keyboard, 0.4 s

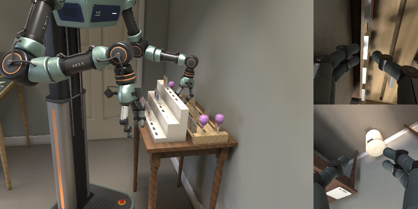R -50 365 712, 19 98 -7, 32 0 95, 56, tips 0 -37 145, 12 36 146, -12 36 146. L 183 513 1375, -13 99 -3, 97 14 22, 20, tips 0 19 146, 12 -18 147, -12 -18 147. Base. Camera 630, 2 37 93, 100 -6 0

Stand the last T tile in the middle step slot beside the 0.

L> a3 f26 s1 x10 thumb 0 -5 0 index 0 6 0 middle 0 5 0
